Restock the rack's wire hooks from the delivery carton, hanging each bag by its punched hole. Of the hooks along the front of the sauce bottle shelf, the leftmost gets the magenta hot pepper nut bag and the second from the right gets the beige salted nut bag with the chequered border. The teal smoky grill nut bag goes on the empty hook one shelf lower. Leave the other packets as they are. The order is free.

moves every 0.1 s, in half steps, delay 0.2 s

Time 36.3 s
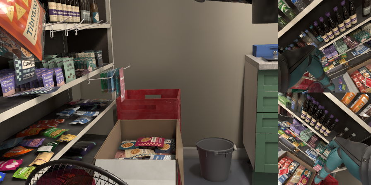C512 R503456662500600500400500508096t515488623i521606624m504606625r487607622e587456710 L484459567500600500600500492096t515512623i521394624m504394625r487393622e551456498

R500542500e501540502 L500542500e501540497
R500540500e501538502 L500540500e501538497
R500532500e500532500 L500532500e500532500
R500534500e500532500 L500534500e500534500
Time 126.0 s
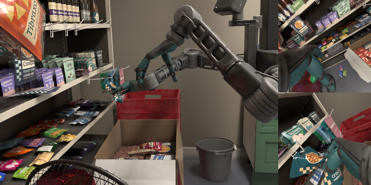C512 R461582654406534496498507600003t513526623i518543623m505545625r487547622e569546690 L512544511500600500600500492096t515512623i521394624m504394625r487393622e583552455

hold
hold
hold
hold
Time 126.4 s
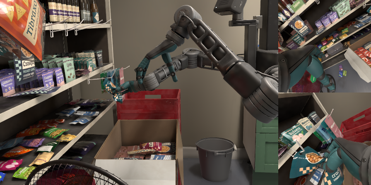C512 R461582654406534496498507600003t512526623i518543623m505545625r487547622e569546690 L512544511500600500600500492096t515512623i521394624m504394625r487393622e583552455

hold
hold
hold
hold
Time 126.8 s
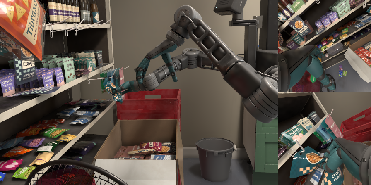C512 R461582654406534496498507600003t512526623i518543623m505545625r487547622e569546690 L512544511500600500600500492096t515512623i521394624m504394625r487393622e583552455

hold
hold
hold
hold
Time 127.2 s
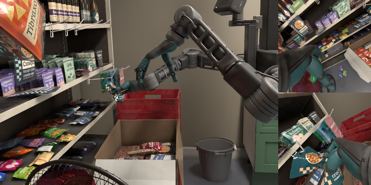C512 R461582654406534496498507600003t512526623i518543623m505545625r487547622e569546690 L512544511500600500600500492096t515512623i521394624m504394625r487393622e583552455

hold
hold
hold
hold
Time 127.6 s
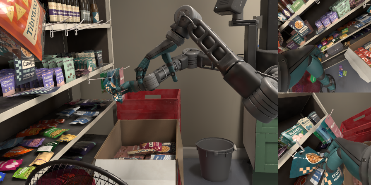C512 R461582654406534496498507600003t512526623i518543623m505545625r487547622e569546690 L512544511500600500600500492096t515512623i521394624m504394625r487393622e583552455

hold
hold
hold
hold
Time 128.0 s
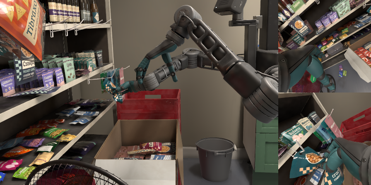C512 R461582654406534496498507600003t512526623i518543623m505545625r487547622e569546690 L512544511500600500600500492096t515512623i521394624m504394625r487393622e583552455

hold
hold
hold
hold
hold
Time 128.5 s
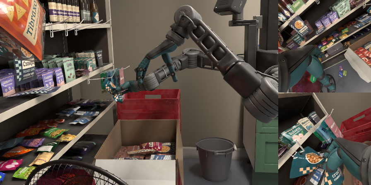C512 R461582654406534496498507600003t512526623i518543623m505545625r487547622e569546690 L512544511500600500600500492096t515512623i521394624m504394625r487393622e583552455

R509496495499500498500
R517492490500500496500
R521490488500500496500
R520492486500500496500
R520492486500502496500
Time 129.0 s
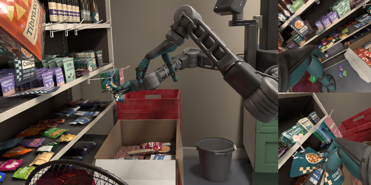C512 R463581653407536496498508600003t512526623i518543623m505545625r487547622e570545691 L512544511500600500600500492096t515512623i521394624m504394625r487393622e583552455

R520490486499502494500
R522490485499500494500
R522492490499500494500
R524492493498500492500
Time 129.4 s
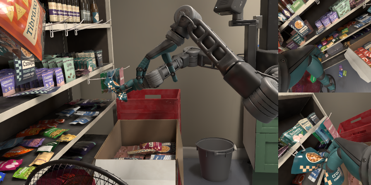C512 R467579650408539496499508600003t512526623i518543623m505545625r487547622e570543691 L512544511500600500600500492096t515512623i521394624m504394625r487393622e583552455

R523490496497500490500
R520488495498500489500
R519484496499500491500
R519480496498500492500
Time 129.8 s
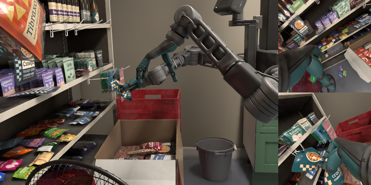C512 R472577649411545495500510600003t512526623i518543623m505545625r487547622e572541693 L512544511500600500600500492096t515512623i521394624m504394625r487393622e583552455

R517478497498500492500
R514478496499500491500
R512478497499500491500
R512478497499500494500
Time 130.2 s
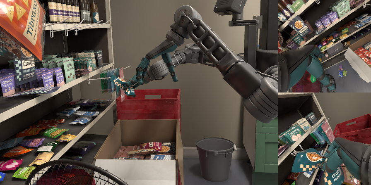C512 R476573648414550495500511599003t513526623i518543623m505545625r487547622e573539694 L512544511500600500600500492096t515512623i521394624m504394625r487393622e583552455

R512478497
R512478497
R513476499
R514478496
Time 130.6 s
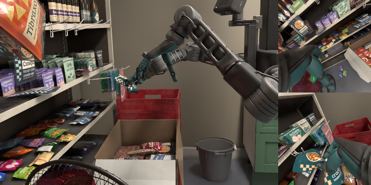C512 R479569647416553494501511599003t513526623i518543623m505545625r487547622e574536694 L512544511500600500600500492096t515512623i521394624m504394625r487393622e583552455

R515482494
R516490491
R515498489
R509502492
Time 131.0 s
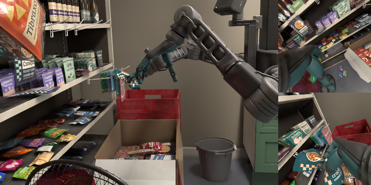C512 R482565646415553494501511599003t513526623i518543623m505545625r487547622e575535695 L512544511500600500600500492096t515512623i521394624m504394625r487393622e583552455

hold
hold
hold
hold
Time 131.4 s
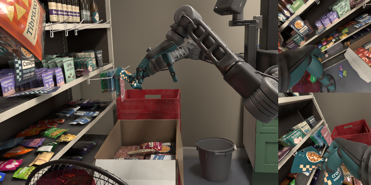C512 R484565645415553495501511599003t512526623i518543623m505545625r487547622e575535695 L512544511500600500600500492096t515512623i521394624m504394625r487393622e583552455

hold
hold
hold
hold
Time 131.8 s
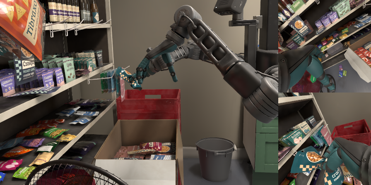C512 R484565645415553494501511599003t512526623i518543623m505545625r487547622e575535695 L512544511500600500600500492096t515512623i521394624m504394625r487393622e583552455

hold
hold
hold
hold
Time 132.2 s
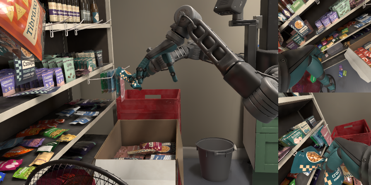C512 R484565645415553494501511599003t512526623i518543623m505545625r487547622e575535695 L512544511500600500600500492096t515512623i521394624m504394625r487393622e583552455

hold
hold
hold
hold
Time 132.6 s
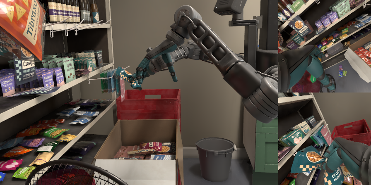C512 R484565645415553494501511599003t512526623i518543623m505545625r487547622e575535695 L512544511500600500600500492096t515512623i521394624m504394625r487393622e583552455

hold
hold
hold
hold
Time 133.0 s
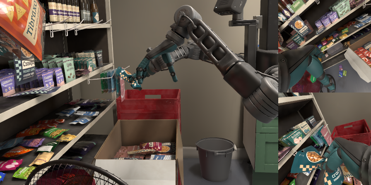C512 R484565645415553494501511599003t512526623i518543623m505545625r487547622e575535695 L512544511500600500600500492096t515512623i521394624m504394625r487393622e583552455

hold
hold
hold
hold
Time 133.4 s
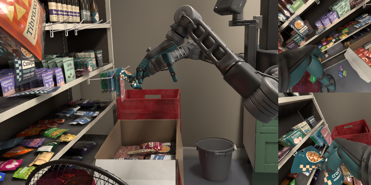C512 R484565645415553495501511599003t512526623i518543623m505545625r487547622e575535695 L512544511500600500600500492096t515512623i521394624m504394625r487393622e583552455

hold
hold
hold
hold
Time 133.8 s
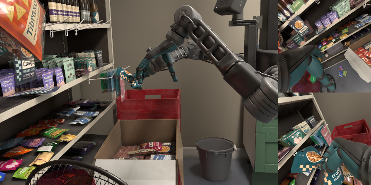C512 R484565645415553494501511599003t512526623i518543623m505545625r487547622e575535695 L512544511500600500600500492096t515512623i521394624m504394625r487393622e583552455

hold
hold
hold
hold
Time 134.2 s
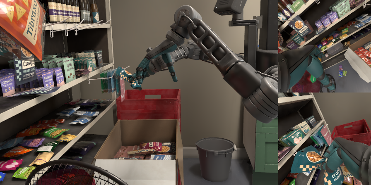C512 R484565645415553494501511599003t512526623i518543623m505545625r487547622e575535695 L512544511500600500600500492096t515512623i521394624m504394625r487393622e583552455

R495500503
R492502507
R491504508
R492502509
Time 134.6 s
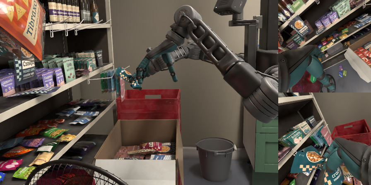C512 R483565646415553495501511599003t512526623i518543623m505545625r487547622e575535695 L512544511500600500600500492096t515512623i521394624m504394625r487393622e583552455

R494500506
hold
hold
hold
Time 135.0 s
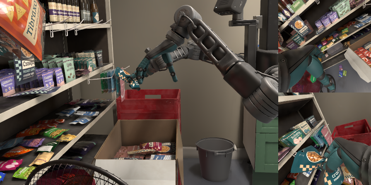C512 R482565647415553495501511599003t512526623i518543623m505545625r487547622e575535695 L512544511500600500600500492096t515512623i521394624m504394625r487393622e583552455

hold
R500500500
hold
hold
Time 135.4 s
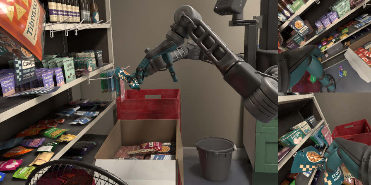C512 R482565647415553495501511599003t512526623i518543623m505545625r487547622e575535695 L512544511500600500600500492096t515512623i521394624m504394625r487393622e583552455

hold
hold
hold
hold
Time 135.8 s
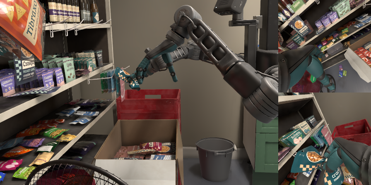C512 R482565647415553495501511599003t512526623i518543623m505545625r487547622e575535695 L512544511500600500600500492096t515512623i521394624m504394625r487393622e583552455

hold
hold
hold
hold
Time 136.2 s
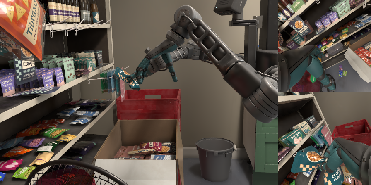C512 R482565647415553495501511599003t512526623i518543623m505545625r487547622e575535695 L512544511500600500600500492096t515512623i521394624m504394625r487393622e583552455

hold
hold
hold
hold
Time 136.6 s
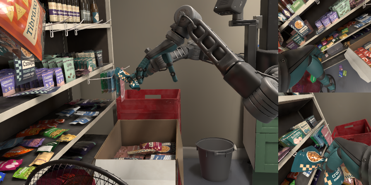C512 R482565647415553495501511599003t512526623i518543623m505545625r487547622e575535695 L512544511500600500600500492096t515512623i521394624m504394625r487393622e583552455

R497502502
R494506506
R492508507
R491506505
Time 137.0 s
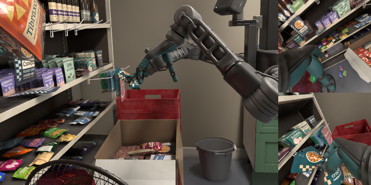C512 R481566647415553495501511599003t512526623i518543623m505545625r487547622e575536695 L512544511500600500600500492096t515512623i521394624m504394625r487393622e583552455

R491504505
R491504505e499498498
R491504505e498498497
R490504503e499498498
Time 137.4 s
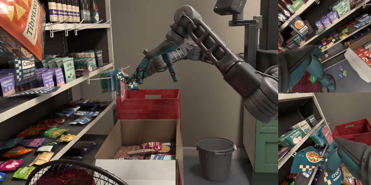C512 R479567648416553494501511599003t512526623i518543623m505545625r487547622e575536695 L512544511500600500600500492096t515512623i521394624m504394625r487393622e583552455

hold
hold
hold
hold
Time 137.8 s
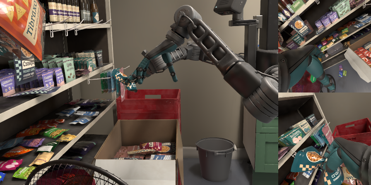C512 R478568649415553494501511599003t512526623i518543623m505545625r487547622e575536695 L512544511500600500600500492096t515512623i521394624m504394625r487393622e583552455

hold
hold
hold
hold
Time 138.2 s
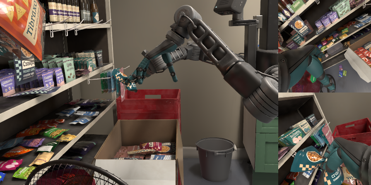C512 R478568649415553494501511599003t513526623i518543623m505545625r487547622e575536695 L512544511500600500600500492096t515512623i521394624m504394625r487393622e583552455

hold
hold
hold
hold
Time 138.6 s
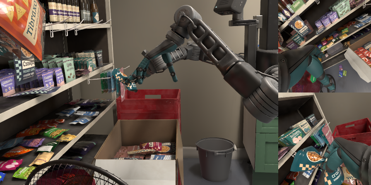C512 R478568649415553494501511599003t513526623i518543623m505545625r487547622e575536695 L512544511500600500600500492096t515512623i521394624m504394625r487393622e583552455

hold
hold
hold
hold
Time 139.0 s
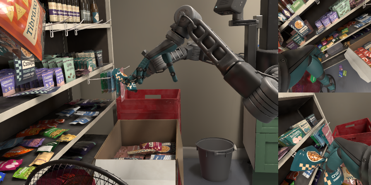C512 R478568649415553494501511599003t513526623i518543623m505545625r487547622e575536695 L512544511500600500600500492096t515512623i521394624m504394625r487393622e583552455

hold
hold
hold
hold
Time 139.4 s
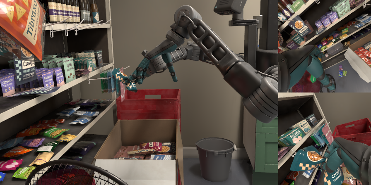C512 R478568649415553494501511599003t513526623i518543623m505545625r487547622e575536695 L512544511500600500600500492096t515512623i521394624m504394625r487393622e583552455

hold
R497502502
R493504504
R493506504
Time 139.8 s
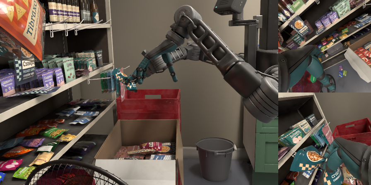C512 R478568649415553494501511599003t513526623i518543623m505545625r487547622e575536695 L512544511500600500600500492096t515512623i521394624m504394625r487393622e583552455

R493506504
R492506502
R492506502
R492508502
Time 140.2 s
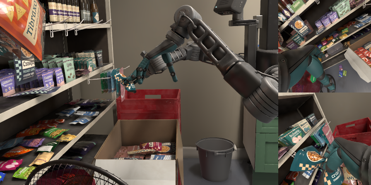C512 R476569650415553495501511599003t513526623i518543623m505545625r487547622e574537695 L512544511500600500600500492096t515512623i521394624m504394625r487393622e583552455

R493508504
hold
hold
R500500500
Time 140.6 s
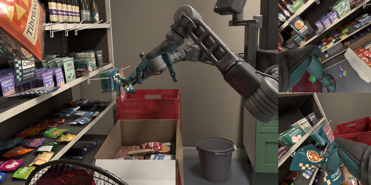C512 R475571650415553494501511599003t513527623i518543623m505545625r487547622e574537694 L512544511500600500600500492096t515512623i521394624m504394625r487393622e583552455

hold
hold
hold
hold
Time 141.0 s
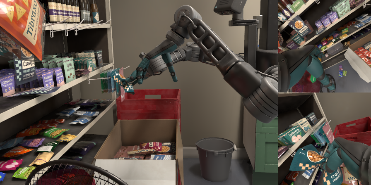C512 R475571650415553495501511599003t513527623i518543623m505545625r487547622e574537694 L512544511500600500600500492096t515512623i521394624m504394625r487393622e583552455

hold
hold
hold
hold
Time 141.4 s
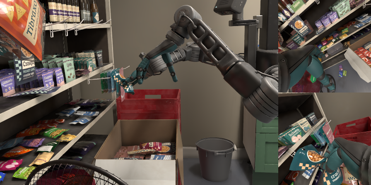C512 R475571650415553495501511599002t513527623i518543623m505545625r487547622e574537694 L512544511500600500600500492096t515512623i521394624m504394625r487393622e583552455

hold
hold
hold
hold
hold
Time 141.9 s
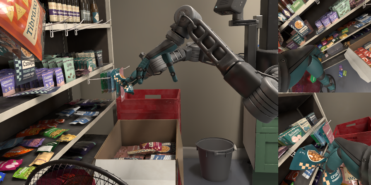C512 R475571650415553495501511599002t513527623i518543623m505545625r487547622e574537694 L512544511500600500600500492096t515512623i521394624m504394625r487393622e583552455

hold
hold
hold
hold
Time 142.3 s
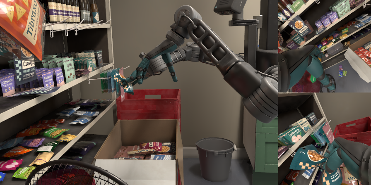C512 R475571650415553495501511599002t513527623i518543623m505545625r487547622e574537694 L512544511500600500600500492096t515512623i521394624m504394625r487393622e583552455

hold
R499500498
R497498495
R495498496
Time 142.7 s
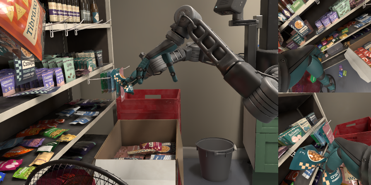C512 R475571650415553495501511599002t513527623i518543623m505545625r487547622e574537694 L512544511500600500600500492096t515512623i521394624m504394625r487393622e583552455

R495498496
R498500497
hold
hold
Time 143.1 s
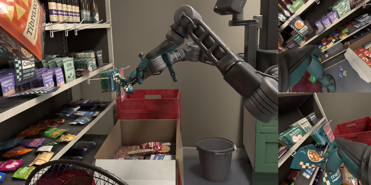C512 R474571650415553495501511599002t513527623i518543623m505545625r487547622e573537693 L512544511500600500600500492096t515512623i521394624m504394625r487393622e583552455

hold
hold
hold
hold
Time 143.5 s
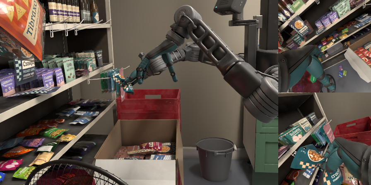C512 R474571649415553495501511599002t513527623i518543623m505545625r487547622e573537693 L512544511500600500600500492096t515512623i521394624m504394625r487393622e583552455

hold
hold
hold
hold
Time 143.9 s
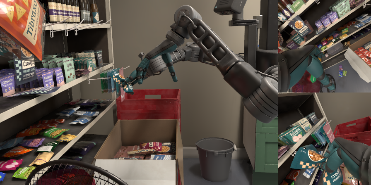C512 R474571649415553495501511599003t513527623i518544623m505545625r487547622e573537693 L512544511500600500600500492096t515512623i521394624m504394625r487393622e583552455

hold
hold
hold
hold
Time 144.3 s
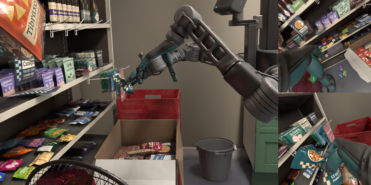C512 R474571649415553495501511599003t513527623i518544623m505545625r487547622e573537693 L512544511500600500600500492096t515512623i521394624m504394625r487393622e583552455

hold
hold
hold
hold
hold
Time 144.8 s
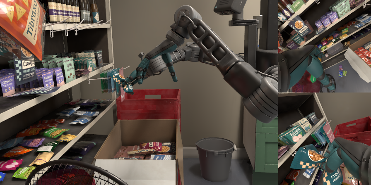C512 R474571649415553495501511599003t513527623i518544623m505545625r487547622e573537693 L512544511500600500600500492096t515512623i521394624m504394625r487393622e583552455

hold
R501498497
R500498493
R499498491
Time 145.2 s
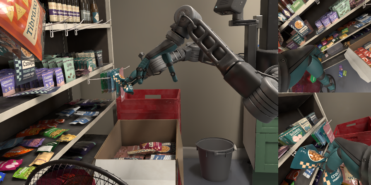C512 R474571649416553495501511599003t513527623i518544623m505545625r487547622e573537693 L512544511500600500600500492096t515512623i521394624m504394625r487393622e583552455

R500500493
R503500494
R503498494
R500498496
